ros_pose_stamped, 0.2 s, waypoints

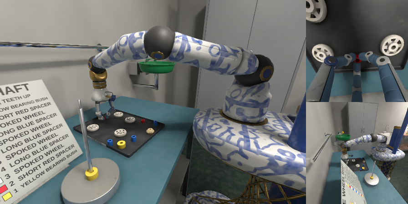R 646 135 30, -1 -1 -100, 65 76 -1, 11, tips 0 -11 146, 12 6 145, -13 8 146. Base. Camera 147 603 338, 42 -85 -34, -90 -44 1
pose: {position: {x: 0.6464, y: 0.1349, z: 0.0296}, orientation: {x: -0.349, y: -0.937, z: 0.005, w: 0.002}}
gripper: {position: 0.0108}
thumb: {thumb_x: 0.0000, thumb_y: -0.0114, thumb_z: 0.1457}
index: {index_x: 0.0117, index_y: 0.0065, index_z: 0.1453}
middle: {middle_x: -0.0134, middle_y: 0.0078, middle_z: 0.1459}
base: {forward: 0.0000, left: 0.0000, turn_left: 0.000}

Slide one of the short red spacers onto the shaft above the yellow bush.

pose: {position: {x: 0.6442, y: 0.1370, z: 0.0527}, orientation: {x: -0.349, y: -0.937, z: 0.005, w: 0.002}}
gripper: {position: 0.0000}
thumb: {thumb_x: 0.0000, thumb_y: 0.0031, thumb_z: 0.1377}
index: {index_x: -0.0063, index_y: -0.0033, index_z: 0.1345}
middle: {middle_x: 0.0061, middle_y: -0.0038, middle_z: 0.1335}
base: {forward: 0.0006, left: -0.0004, turn_left: 0.001}
